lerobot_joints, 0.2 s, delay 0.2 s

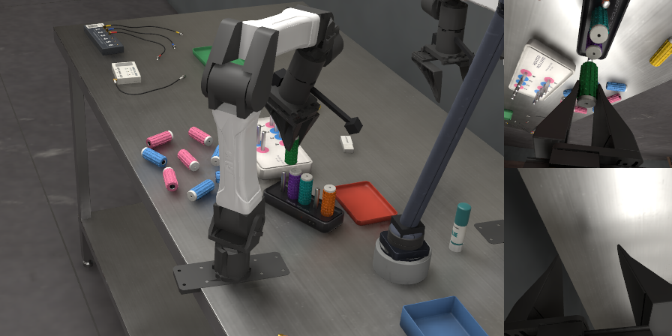R joints 1 26 71 84 92 -2, 398 -299 127, -2 -3 -100, -6 100 -3, 75. L joints 46 -7 106 76 110 77, 245 130 138, 29 18 -94, -52 85 0, 24. Camera -1070 644 923, 81 -27 -51, -28 -96 5
{"right_j1.pos": 1.5, "right_j2.pos": 26.4, "right_j3.pos": 70.8, "right_j4.pos": 84.1, "right_j5.pos": 92.0, "right_j6.pos": -1.9, "right_grip.pos": 100, "left_j1.pos": 46.2, "left_j2.pos": -6.6, "left_j3.pos": 106.0, "left_j4.pos": 76.2, "left_j5.pos": 109.5, "left_j6.pos": 77.1, "left_grip.pos": 32}

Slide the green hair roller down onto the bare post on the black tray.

{"right_j1.pos": 1.5, "right_j2.pos": 26.4, "right_j3.pos": 70.8, "right_j4.pos": 84.1, "right_j5.pos": 92.0, "right_j6.pos": -1.9, "right_grip.pos": 100, "left_j1.pos": 60.6, "left_j2.pos": -6.1, "left_j3.pos": 105.0, "left_j4.pos": 81.7, "left_j5.pos": 109.9, "left_j6.pos": 92.1, "left_grip.pos": 27}
